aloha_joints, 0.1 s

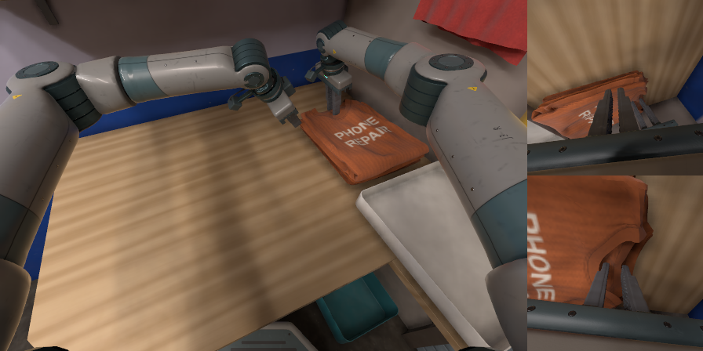R joints 90 13 -99 38 -100 83 -87, 856 -253 857, 15 -26 -95, 91 42 3, 23. L joints 88 19 -87 99 67 -62 16, 686 -91 935, 40 -45 -80, 89 41 21, 10. Torso joints 628. Base. Head 0 50. Camera 133 0 1348, 64 0 -77, 0 -100 0
[1.534, 0.337, -1.516, 1.728, 1.177, -1.074, 0.271, 0.08, 1.569, 0.219, -1.730, 0.668, -1.753, 1.445, -1.524, 0.18, 0.628, 0.000, 0.000, 0.000, 0.000, 0.873]

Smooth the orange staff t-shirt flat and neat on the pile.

[1.534, 0.336, -1.516, 1.726, 1.178, -1.074, 0.270, 0.08, 1.572, 0.284, -1.729, 0.800, -1.772, 1.407, -1.443, 0.15, 0.628, 0.000, 0.000, 0.000, 0.000, 0.873]
